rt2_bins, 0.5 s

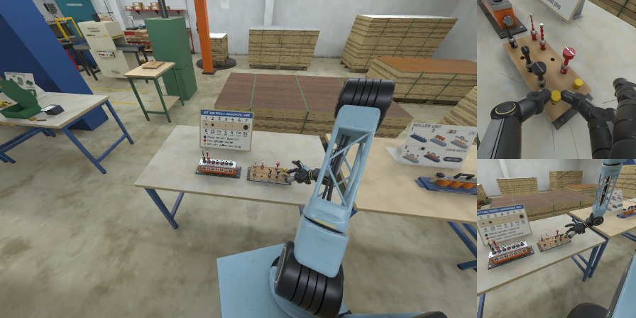R 620 -263 83, 65 38 -66, 53 -84 5, 14, tips 0 -21 175, 30 104 172, 0 16 177, -30 104 172. Camera 20 186 907, 69 -14 -71, -20 -98 0

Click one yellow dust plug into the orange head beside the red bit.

0 149 178 188 128 128 135 254 128 128 128 128 123 131 128 128 128 128 123 131
